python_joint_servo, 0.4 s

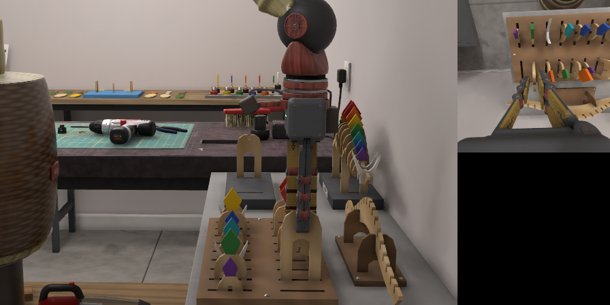R joints 30 48 24 65 0 44 -28, 650 -353 99, 0 0 -100, 3 100 0, 18. Torso joints 414. Camera 527 -1311 382, 2 98 -19, 100 -2 0
arm.servo_j([0.520, 0.832, 0.414, 1.127, 0.004, 0.765, -0.490])
arm.gripper.move(0.018)
torso.move(0.414)

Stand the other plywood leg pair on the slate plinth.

arm.gripper.move(0.000)
